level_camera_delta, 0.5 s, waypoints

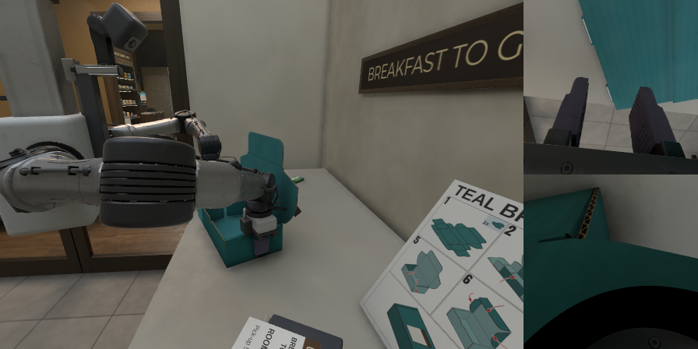R -10 379 552, 1 100 0, 45 0 -89, 9. L -204 337 899, 0 100 0, 2 0 -100, 41. Base. Camera 408, 0 30 95, 100 2 0

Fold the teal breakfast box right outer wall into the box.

R496513501500497501496 L485529545501460500500
